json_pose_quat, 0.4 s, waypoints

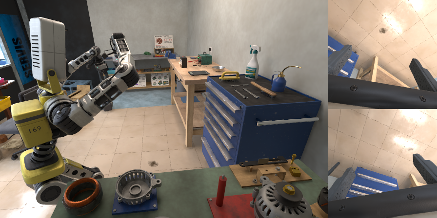R 400 -39 330, 0 0 -100, 0 100 0, 110. L 426 299 247, 19 -1 -98, 5 100 0, 110. Base. Camera -59 -957 594, 57 70 -42, 77 -64 -3
{"right": {"position": [0.400, -0.039, 0.330], "rotation": [0.001, 0.000, 1.000, 0.000], "gripper": 0.110}, "left": {"position": [0.426, 0.299, 0.247], "rotation": [0.097, 0.025, 0.995, -0.004], "gripper": 0.110}, "base": [0.000, 0.000, 0.000]}

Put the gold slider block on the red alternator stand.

{"right": {"position": [0.401, -0.039, 0.329], "rotation": [0.000, 0.000, 1.000, 0.001]}, "left": {"position": [0.427, 0.299, 0.246], "rotation": [0.096, 0.025, 0.995, -0.003]}, "base": [0.058, -0.002, -0.056]}
